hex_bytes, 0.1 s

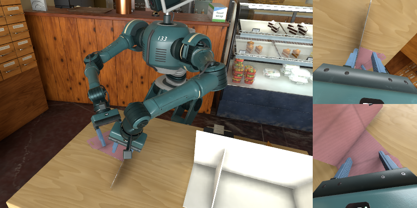R -155 585 685, 41 69 -59, -83 0 -56, 80. L -103 529 556, -29 92 26, -93 -34 16, 41. Base. Camera 602, 2 51 86, 100 -4 0

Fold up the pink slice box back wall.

80080080080080080045D800800800800800800A1C800800800
